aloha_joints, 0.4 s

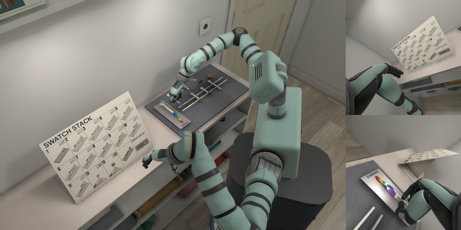R joints 99 79 -89 110 117 -46 -1, 527 -179 83, 1 -2 -100, 50 86 -1, 0, tips 15 29 90, 15 48 91, 5 36 57. L joints 26 107 29 114 136 -108 72, 421 356 328, 0 0 -100, -100 0 0, 81, tips 13 10 103, 18 -89 104, 3 -90 105. Torso joints 167. Base. Camera 235 859 1184, 19 -64 -75, -96 -29 0
[0.460, 1.873, 0.507, 1.987, 2.382, -1.892, 1.262, 1.00, 0.013, 0.010, 0.103, 0.018, -0.089, 0.104, 0.003, -0.090, 0.105, 1.729, 1.371, -1.552, 1.918, 2.045, -0.800, -0.020, 0.01, 0.015, 0.029, 0.090, 0.015, 0.048, 0.091, 0.005, 0.036, 0.057, 0.167, 0.000, 0.000, 0.000]

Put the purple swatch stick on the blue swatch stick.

[0.461, 1.870, 0.512, 1.989, 2.385, -1.899, 1.267, 1.00, 0.013, 0.010, 0.103, 0.018, -0.089, 0.104, 0.003, -0.090, 0.105, 1.738, 1.240, -1.540, 1.790, 2.058, -0.813, 0.001, 0.00, 0.015, 0.031, 0.089, 0.016, 0.047, 0.090, 0.005, 0.036, 0.058, 0.167, 0.000, 0.000, 0.000]
